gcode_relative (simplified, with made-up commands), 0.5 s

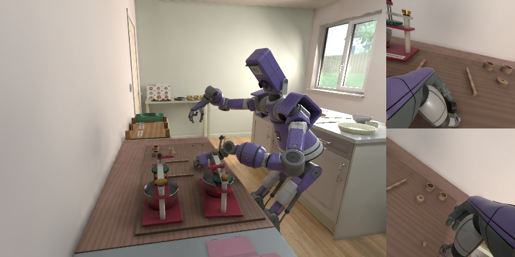R 531 -222 193, 0 1 -100, 100 0 0, 38, tips 15 20 124, 24 73 125, 6 73 126, -10 40 66. L 580 107 25, 21 -68 -71, -96 -29 0, 16, tips 15 -25 124, 15 -69 125, 6 -43 74, -10 -40 66. Base. Camera 800 1172 542, -17 -95 -28, -99 17 0

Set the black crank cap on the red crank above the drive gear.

T1 G91 G1 X0.0 Y0.0 Z0.0 A0.0 B0.0 C0.0 S37.9
T2 G91 G1 X1.5 Y0.0 Z-1.4 A0.1 B0.3 C-0.2 S10.0
T2 M100 (thumb) 0.3 -4.7 -0.2
T2 M100 (index) 0.5 4.7 -0.6
